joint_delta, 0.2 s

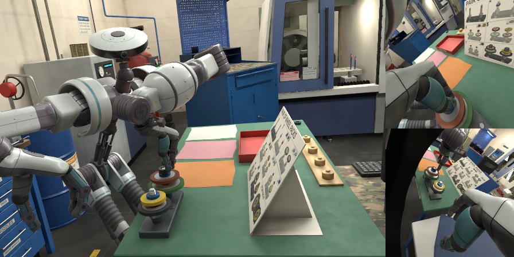R joints -12 94 54 80 127 -92 -74, 583 -656 225, 0 -1 -100, 32 95 -1, 58, tips 21 18 154, 30 97 155, 6 97 155. L joints 137 -9 -99 91 113 -115 -168, 529 -215 150, 0 0 -100, 8 -100 0, 0, tips 24 -44 154, 26 -60 154, 8 -54 88. Torso joints 386. Base. Camera 1184 -946 546, -57 77 -28, 82 57 -11

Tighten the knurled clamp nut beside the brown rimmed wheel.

R500500500499500500500501t500500500i500500500m500500500 L509500502479545501552501t498491497i500501500m500500499 B500500500
